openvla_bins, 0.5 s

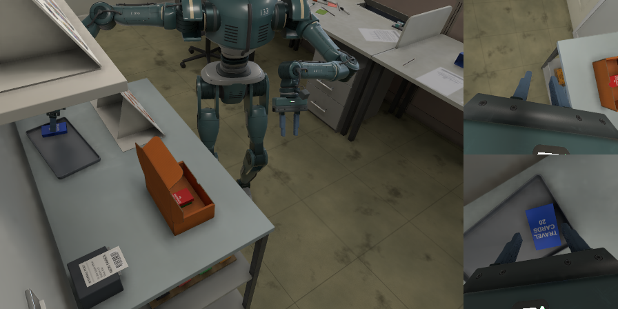R -739 -133 1400, -32 74 59, -36 -67 65, 78. L 200 -77 1176, 3 98 22, -98 7 -18, 35. Base. Camera 983, 7 -72 -70

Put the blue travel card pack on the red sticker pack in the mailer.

130 139 144 128 126 126 181 128 128 128 128 128 128 82 128 128 128
